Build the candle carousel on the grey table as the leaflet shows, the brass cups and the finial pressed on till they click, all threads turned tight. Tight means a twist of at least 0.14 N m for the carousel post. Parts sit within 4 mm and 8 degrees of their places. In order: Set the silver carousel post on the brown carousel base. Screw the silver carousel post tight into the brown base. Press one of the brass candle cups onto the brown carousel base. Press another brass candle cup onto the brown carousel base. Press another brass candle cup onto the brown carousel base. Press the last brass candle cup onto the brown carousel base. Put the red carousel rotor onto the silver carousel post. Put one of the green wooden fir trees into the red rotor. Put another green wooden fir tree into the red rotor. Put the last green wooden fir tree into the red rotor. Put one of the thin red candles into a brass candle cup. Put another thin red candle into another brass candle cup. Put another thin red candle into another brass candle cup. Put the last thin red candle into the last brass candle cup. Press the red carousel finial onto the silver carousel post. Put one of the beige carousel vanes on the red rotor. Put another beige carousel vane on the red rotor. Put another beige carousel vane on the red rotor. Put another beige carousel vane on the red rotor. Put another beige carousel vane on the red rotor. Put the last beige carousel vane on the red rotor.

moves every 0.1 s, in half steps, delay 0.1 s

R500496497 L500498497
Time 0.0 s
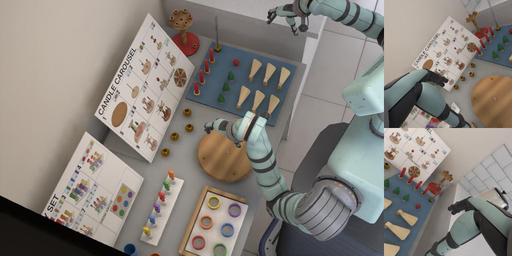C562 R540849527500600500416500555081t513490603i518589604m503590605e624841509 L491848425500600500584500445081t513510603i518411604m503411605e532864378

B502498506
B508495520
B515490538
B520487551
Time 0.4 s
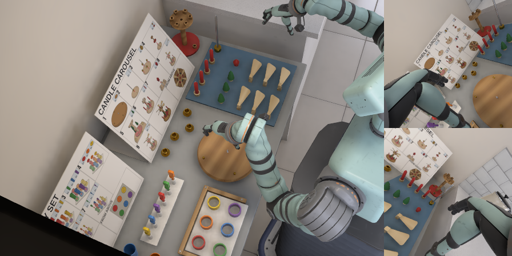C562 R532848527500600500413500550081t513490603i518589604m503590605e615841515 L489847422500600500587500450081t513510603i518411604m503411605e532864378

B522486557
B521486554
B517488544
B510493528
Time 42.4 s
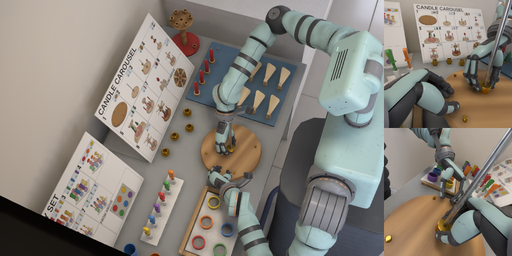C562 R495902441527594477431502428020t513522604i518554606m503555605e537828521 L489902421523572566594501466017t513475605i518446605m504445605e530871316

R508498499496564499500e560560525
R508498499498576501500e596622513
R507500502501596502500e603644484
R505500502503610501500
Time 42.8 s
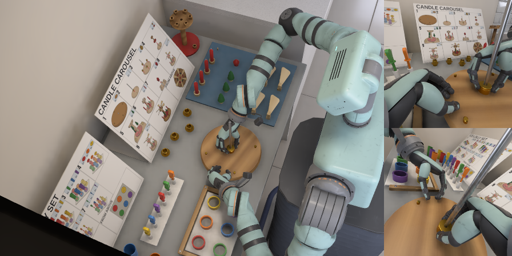C562 R496902441510593465403502477020t512522604i518554606m503556605e554848523 L489902421523572566594501466016t513475605i518446605m504447605e530871315

R505498502501614502500
R504498501501614504500 Lm498496503
R506498500501614502500
R506496500501600502500
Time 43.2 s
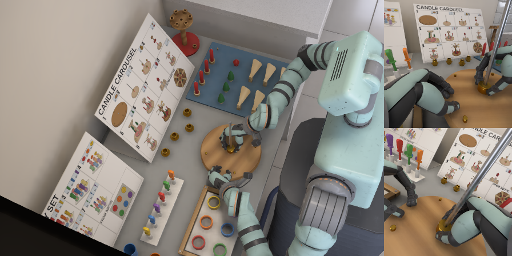C562 R495902441480593469418502558020t512522604i517554606m503555605e568875500 L489902421523572566594501466016t513475605i518446605m503446606e530871316

R506496498503580501500t502512497e536556362 Lm499496502
R504498499503554501500t501506499i500496499m500498500
R504498501503528501500t499500500i500501500m500501500
R503496501502494499500t500499500
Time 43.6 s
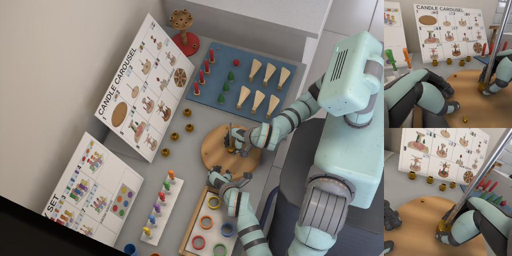C562 R496902442469593481449501586022t512521605i518555606m503556606e573883479 L489902421523572566594501466016t513475605i518446605m503446606e530871316

R499496503500458500500t500498500i500501500m500502500e481478577
R498498505500426500500t500498500i500501500m500502500
R498498505500404500500t500497500i500503500m500503500e450414662
R497498503499392498500t500496500i500505500m500503500
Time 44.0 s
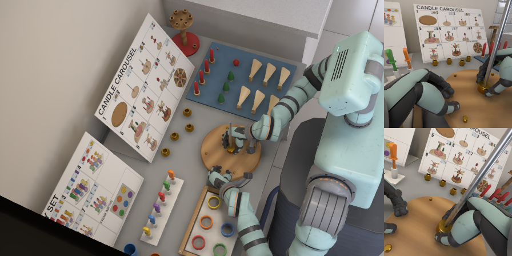C562 R495902441482593469414500551027t512519605i518557606m503559605e566872504 L489902421523572566594501466016t513475605i518446605m503446606e530871316

R497498503499388498500t500499500
R498496501497388497500i500502499m500502500 Lm499496502
R497496499497388497500e416356562
R496494501497400499500m500503501
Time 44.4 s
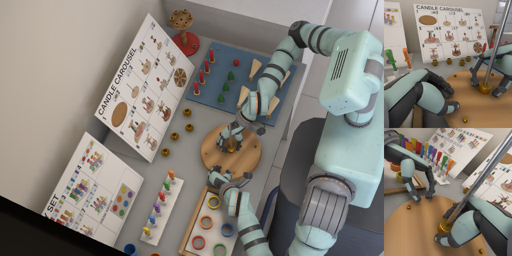C562 R496902441512594467405501469030t512517605i518561605m503560604e551845524 L489902421523572566594501466016t513475605i518446605m503446605e530871316

R494494502496420499500
R492494503497436499500 Lm499496502
R492496503502436499500e461480474
R495498498502416499500e480544462
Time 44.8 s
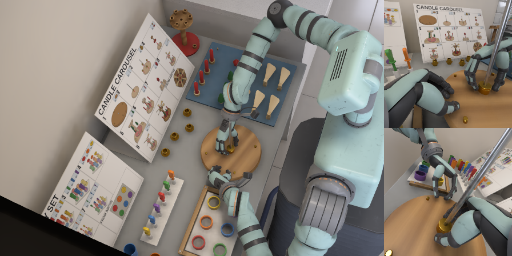C562 R495902442527594478434502425031t512517605i518561605m503561605e537828521 L489902421523572566594501466016t513475605i518446605m504447605e530871316

R502496493497396497500
R503496490497390497500
R501496491497388499500
R502496493500388500500m500499500
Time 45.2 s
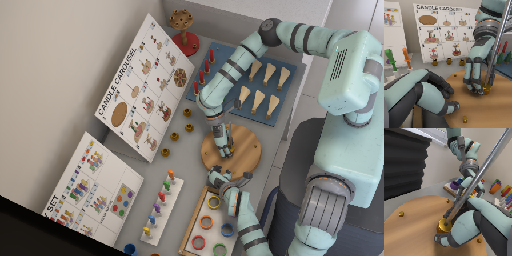C562 R496902441536593503509500400031t512518605i518561605m503562606e528836505 L489902421523572566594501466016t513475605i518446605m503447605e530871316

R504496494502394499500t501504500i500498500m500496500e444488386 Lm499495502
R505496496503408501500t500506500i500496500m500494500
R503496497503428501500t500505500m500494500
R502498499504462501500t500500499i500496501m500494500
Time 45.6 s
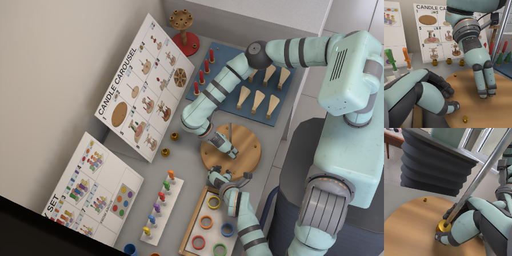C562 R496901441527594523566499425025t513521605i518558605m503557606e520834489 L489902421523572566594501466016t513475605i518446605m504446605e530871316

R500498500503488501500t500500499i500496500m500494499 Lm498496502
Rt499500500i500495500m500499499
Rt500502500i500498499m500498499
R501498502502506499500t500507499i500496499m500497499
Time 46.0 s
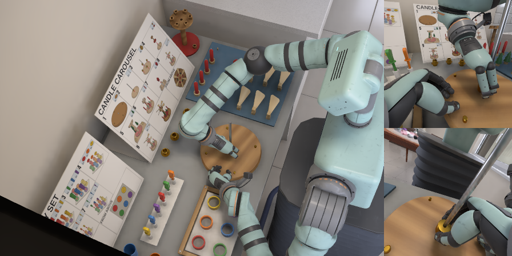C562 R496901441524593527574500432023t513519605i518555606m503555606e519834484 L489902421523572566594501466016t513475605i518446605m503446605e530871316

R499500503502532499500t501513497i500493498m500494498
R499500503500560500500i499492498
R498498505500586500500t501510498i499493498
R498500507500604500500t500511497e547502607 Lm499496502
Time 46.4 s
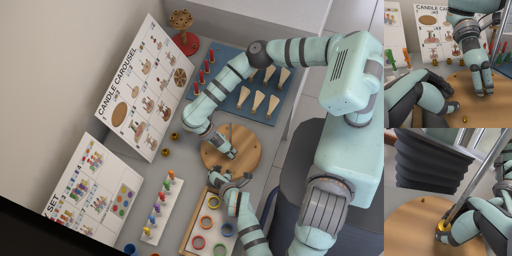C562 R496902441533593515540501408021t513521604i518554605m503554605e523836495 L489902421523572566594501466016t513475605i518446605m503446605e530871316

R498500507501610502500t500512497i500492498
R501498508500610500500t500513496
R501500508500612500500m501494498 Lm499497502
R501500508501608502500t501512497e537452568
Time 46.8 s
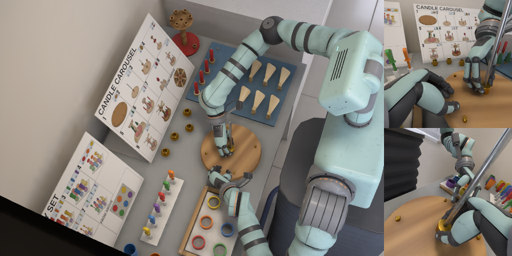C562 R495902441534593487459503409020t513522604i518554605m503555605e535833517 L489902421523572566594501466016t513475605i518446605m503446605e530871316

R503500508499586503500e509434537
R506498504496566501500e515476524
R506498500497558499500e550548527
R506500500498566501500
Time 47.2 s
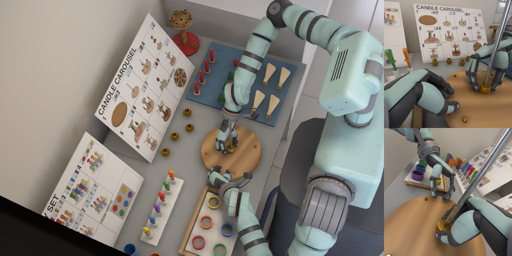C562 R495902441522593471417502445020t512522604i518554605m504555606e541830524 L489902421523572566594501466016t513475605i518446605m504447605e530871316

R507500502501586502500
R507500502501604502500
R507500502501612502500
R506498500501614502500 Lm499496503
